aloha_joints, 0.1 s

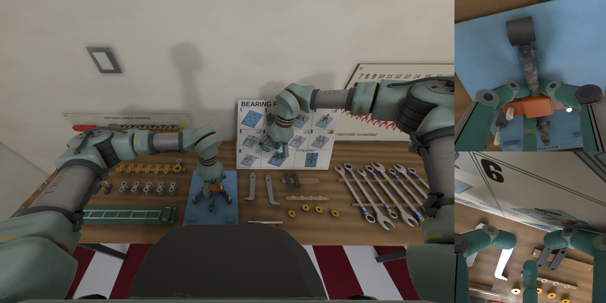R joints 104 32 -116 90 -103 85 -52, 560 -198 100, 0 0 -100, -18 -98 0, 35, tips 0 -26 133, 22 13 133, -22 13 133. L joints 79 24 -90 109 -135 108 -21, 442 63 32, -3 0 -100, 31 -95 -1, 26, tips 0 19 146, 7 -4 146, -31 -18 146. Torso joints 331. Base. Head 0 46. Camera 122 -1 567, 69 0 -73, 0 -100 0
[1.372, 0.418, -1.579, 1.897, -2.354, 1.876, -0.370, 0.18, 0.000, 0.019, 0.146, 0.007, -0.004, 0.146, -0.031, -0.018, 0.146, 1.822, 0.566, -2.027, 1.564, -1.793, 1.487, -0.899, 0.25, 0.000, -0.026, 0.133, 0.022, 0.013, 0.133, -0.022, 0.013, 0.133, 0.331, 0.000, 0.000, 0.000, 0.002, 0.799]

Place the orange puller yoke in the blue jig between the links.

[1.366, 0.417, -1.582, 1.894, -2.358, 1.870, -0.370, 0.08, 0.000, 0.002, 0.137, -0.014, 0.005, 0.132, -0.006, -0.003, 0.135, 1.821, 0.566, -2.027, 1.562, -1.792, 1.487, -0.902, 0.25, 0.000, -0.026, 0.133, 0.023, 0.012, 0.133, -0.022, 0.013, 0.133, 0.331, 0.000, 0.000, 0.000, 0.002, 0.799]
